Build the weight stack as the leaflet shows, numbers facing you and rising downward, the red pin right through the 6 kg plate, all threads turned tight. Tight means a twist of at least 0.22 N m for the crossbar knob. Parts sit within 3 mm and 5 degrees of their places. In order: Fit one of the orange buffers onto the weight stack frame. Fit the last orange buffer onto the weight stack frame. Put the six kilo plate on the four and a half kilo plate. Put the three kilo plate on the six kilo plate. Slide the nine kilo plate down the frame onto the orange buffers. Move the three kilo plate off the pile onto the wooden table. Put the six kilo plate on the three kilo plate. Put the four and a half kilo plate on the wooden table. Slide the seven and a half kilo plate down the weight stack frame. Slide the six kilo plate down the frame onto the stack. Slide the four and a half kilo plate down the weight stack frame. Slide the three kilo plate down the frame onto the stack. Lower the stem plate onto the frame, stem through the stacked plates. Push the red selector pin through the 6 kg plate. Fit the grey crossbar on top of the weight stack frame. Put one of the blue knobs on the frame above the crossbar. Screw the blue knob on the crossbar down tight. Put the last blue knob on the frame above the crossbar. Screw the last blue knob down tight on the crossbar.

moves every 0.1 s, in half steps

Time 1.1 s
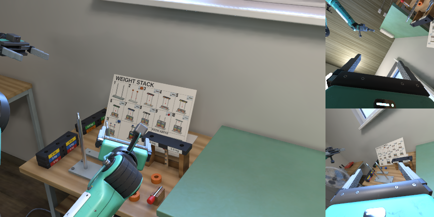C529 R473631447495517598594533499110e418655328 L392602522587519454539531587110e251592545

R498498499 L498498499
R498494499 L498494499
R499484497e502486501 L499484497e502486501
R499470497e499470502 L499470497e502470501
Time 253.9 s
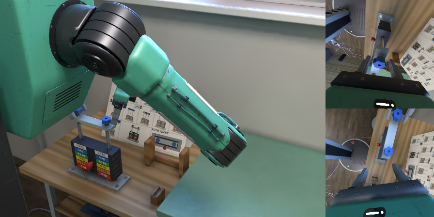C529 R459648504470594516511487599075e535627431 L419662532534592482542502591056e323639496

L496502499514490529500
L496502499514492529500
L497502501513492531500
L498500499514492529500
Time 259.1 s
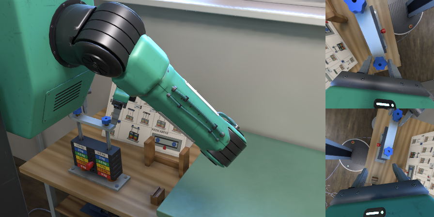C529 R459648504470594516511487599075e535627431 L417663533500600499421500439048e326599548

L501500498501388498500
L499498497500390500500
L499498497500388500500
L499500497502388501500
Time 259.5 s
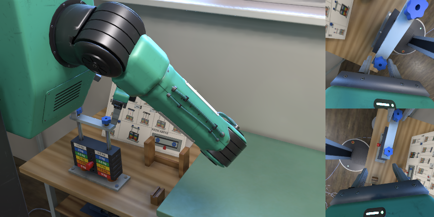C529 R459648504470594516511487599075e535627431 L417664533501600499492500400048e325606543

L502500497502390501500
L502498497500388500500
L499498497501388498500
L499498497501390498500e500532471
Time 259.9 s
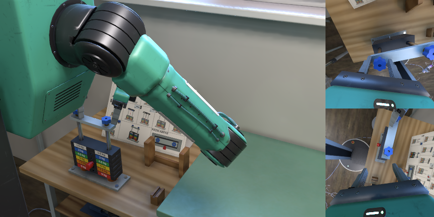C529 R459648504470594516511487599075e535627431 L418664533501600500568500427048e325614537

L499500497500388500500
L498500499500388500500
L499498497502388501500
L499498497502388501500
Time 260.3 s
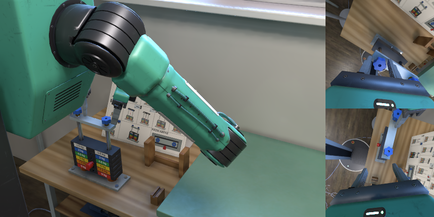C529 R459648504470594516511487599075e535627431 L418663533500600500600500502048e325622529

L499498497500388500500e512540457
L499500497501390498500e512534462
L499500497502388501500e510522475
L499498497502388501500
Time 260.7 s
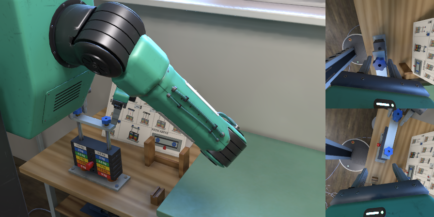C529 R459648504470594516511487599075e535627431 L417664533500600500566500575048e328629521

L499498497502396501500e519534458
R499500497 L499500497500436500500
L501498498501478498500
hold
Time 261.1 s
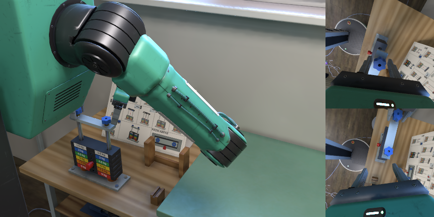C529 R459648504470594516511487599075e535627431 L418664533500600500532500595048e330634515

L499498497502500501500
hold
hold
L501498498500548500460
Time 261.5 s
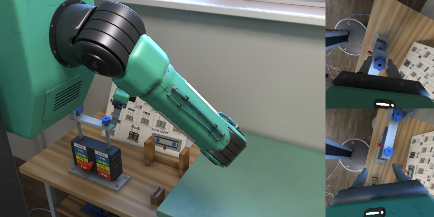C529 R459648504470594516511487599075e535627431 L418664533500600500531500595048e330634515

L500498500500594500460
L497498501500612500460
L497500501498610499490e485452557
L499498502497612501490
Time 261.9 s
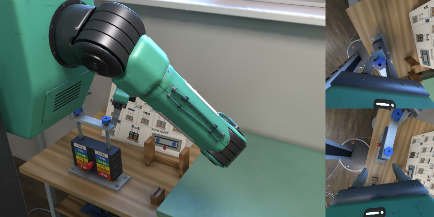C529 R459648504470594516511487599075e535627431 L418664532500600500592500538035e326625525

L499498502500612500490
L499498502500612500500
L499498502500612500500
L502498501500612500500
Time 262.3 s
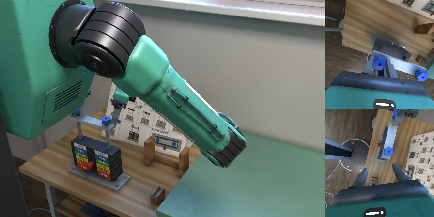C529 R459648504470594516511487599075e535627431 L417664532500600500590500457034e325616534

L502498501500612500500
L502498501500612500500e502458536
L502498501500612500500
L502498501500612500500
